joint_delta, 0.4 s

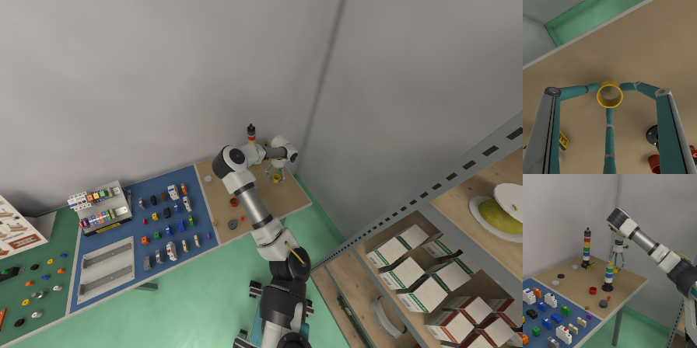R joints 133 29 96 108 66 61 -26, 214 -729 43, 0 0 -100, 22 98 0, 45, tips 0 -29 199, 24 14 199, -26 15 199. Torso joints 234. Base. Head -74 53. Camera 129 -83 948, 17 -57 -80, -96 -28 0

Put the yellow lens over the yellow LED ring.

R535411399511426600541485t500510498i486492496m513493497 B500500500
